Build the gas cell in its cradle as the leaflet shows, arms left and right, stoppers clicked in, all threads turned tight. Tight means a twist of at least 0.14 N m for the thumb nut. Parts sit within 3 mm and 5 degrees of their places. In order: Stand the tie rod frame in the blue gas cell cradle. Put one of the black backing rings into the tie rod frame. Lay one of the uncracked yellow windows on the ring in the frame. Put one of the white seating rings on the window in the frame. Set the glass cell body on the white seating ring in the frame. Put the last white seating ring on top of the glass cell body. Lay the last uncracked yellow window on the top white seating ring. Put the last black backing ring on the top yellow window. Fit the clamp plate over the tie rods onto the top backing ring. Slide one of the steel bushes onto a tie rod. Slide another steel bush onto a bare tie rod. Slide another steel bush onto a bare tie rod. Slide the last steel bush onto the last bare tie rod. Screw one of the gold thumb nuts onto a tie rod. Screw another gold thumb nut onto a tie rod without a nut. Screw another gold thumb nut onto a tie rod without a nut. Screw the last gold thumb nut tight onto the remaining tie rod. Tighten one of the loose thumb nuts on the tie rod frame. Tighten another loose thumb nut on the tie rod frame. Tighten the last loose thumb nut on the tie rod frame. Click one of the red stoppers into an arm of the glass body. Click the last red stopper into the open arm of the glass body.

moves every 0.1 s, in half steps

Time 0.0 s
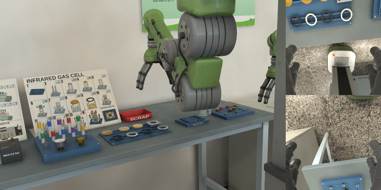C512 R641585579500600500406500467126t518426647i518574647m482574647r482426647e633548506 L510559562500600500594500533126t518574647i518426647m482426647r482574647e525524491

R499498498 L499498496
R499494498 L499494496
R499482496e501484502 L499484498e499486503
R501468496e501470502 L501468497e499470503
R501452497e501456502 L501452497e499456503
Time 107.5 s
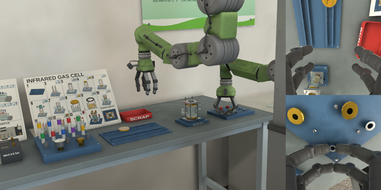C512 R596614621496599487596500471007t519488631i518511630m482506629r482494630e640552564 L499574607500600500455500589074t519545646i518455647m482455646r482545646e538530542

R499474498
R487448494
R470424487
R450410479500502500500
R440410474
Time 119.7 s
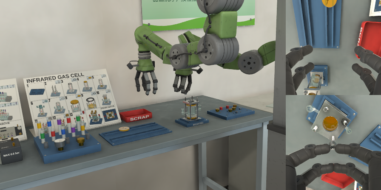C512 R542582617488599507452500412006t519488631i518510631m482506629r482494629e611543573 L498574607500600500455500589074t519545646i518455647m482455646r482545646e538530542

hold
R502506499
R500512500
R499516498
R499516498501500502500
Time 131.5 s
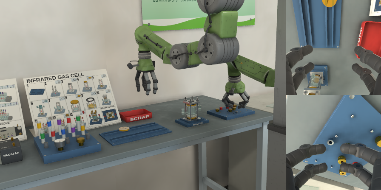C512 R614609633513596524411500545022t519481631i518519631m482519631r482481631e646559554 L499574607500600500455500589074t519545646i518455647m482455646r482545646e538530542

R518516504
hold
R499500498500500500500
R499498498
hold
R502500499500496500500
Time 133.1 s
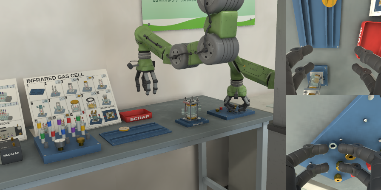C512 R614613634508596526404501529012t519486631i518514631m482515631r482485631e647560552 L499574607500600500455500589074t519545646i518455647m482455646r482545646e538530542

Ri500494499m500495500r500505500
Rt500503500i500494500m500495500r500505500
Rt500498500i500500499m500495500r500505500
Ri500500499m500495500r500505500
Rm500495500r500505500
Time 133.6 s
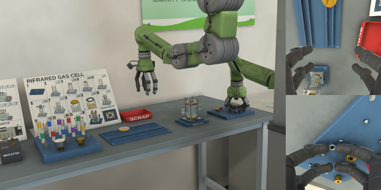C512 R614613634508596526404500529009t519486631i518511631m482508631r482492631e648560552 L499574607500600500455500589074t519545646i518455647m482455646r482545646e538530542

Rt500503499i500497499m500498499r500502499
Rt500506498i500493498m500496497r500504497
Ri500493497m500496496r500504496
hold
Ri500493496m500496497r500504497
Ri500492496
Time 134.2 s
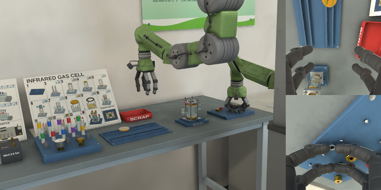C512 R614613634508596526404500529007t519487631i518510631m482506629r482494629e648560552 L499574607500600500455500589074t519545646i518455647m482455646r482545646e538530542

R502492499
R499478498
R484458497
R466444493502498499500
R441440489
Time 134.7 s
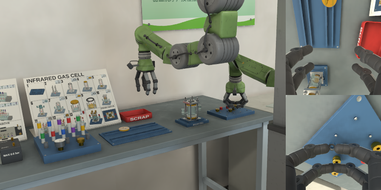C512 R611606634508596527404500529006t519487631i518509631m482506629r482494629e646559553 L499574607500600500455500589074t519545646i518455647m482455646r482545646e538530542

R423442487500498500500t499505497r500504498
R414444485
R414444485498498501500
R414444484
R414444484499498503500
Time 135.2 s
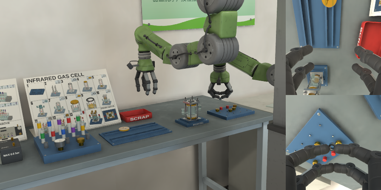C512 R589592630508596527404501527006t518487631i518509631m482506629r482494629e636555562 L499574607500600500455500589074t519545646i518455647m482455646r482545646e538530542

R414448484501498502500
R412454484
R407470484500496500500
R406484484
R416492483
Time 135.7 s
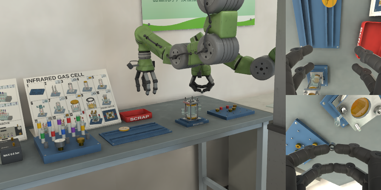C512 R565582626508596527403501525006t518487631i518509631m482506629r482494629e621548568 L499574607500600500455500589074t519545646i518455647m482455646r482545646e538530542

R431492486
R463496492499498503500
hold
R504500499
hold
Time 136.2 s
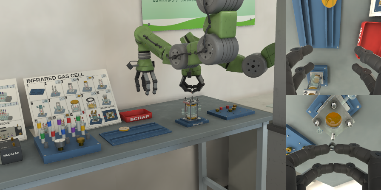C512 R556582624507596527403500524006t518487631i518509631m482506629r482494629e614546570 L498574607500600500455500589074t519545646i518455647m482455646r482545646e538530542

Ri499494497
R501504497
R499512496501500502500
R499516496
R501518496
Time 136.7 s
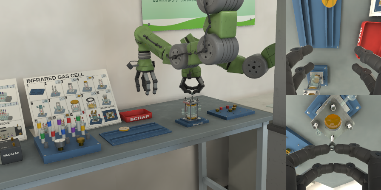C512 R555584624506596527403500525006t518487631i518510631m482506629r482494629e615547569 L498574607500600500455500589074t519545646i518455647m482455646r482545646e538530542

R503518497i499494497
R504522499i499494497
R503520501i499493497
R503520501t501505497i498493496
Ri498493496
